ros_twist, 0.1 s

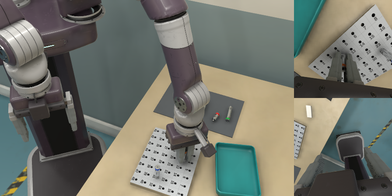R 410 54 208, 0 0 -100, 0 -100 0, 94. L 457 368 34, 0 0 -100, -1 -100 0, 12. Camera 892 140 722, -69 20 -70, 29 96 -1

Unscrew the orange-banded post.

right_twist: {linear: {x: 0.000, y: 0.000, z: 0.000}, angular: {x: 0.00, y: 0.00, z: 0.00}}
right_gripper: {position: 0.094}
left_twist: {linear: {x: 0.000, y: 0.000, z: 0.000}, angular: {x: 0.00, y: 0.00, z: -0.02}}
left_gripper: {position: 0.022}
